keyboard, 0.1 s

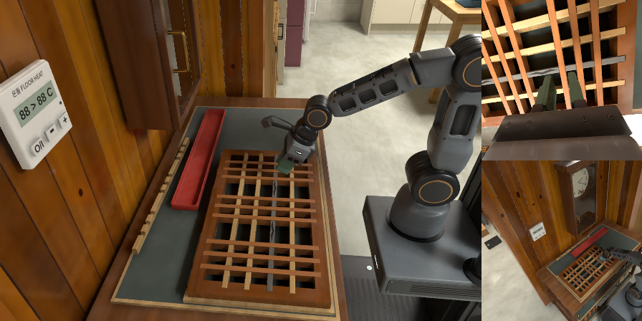R 100 615 783, -42 91 5, 12 1 99, 24. Camera 1488, -2 61 80, 100 3 0

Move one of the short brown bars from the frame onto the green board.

> a8 f1 w17
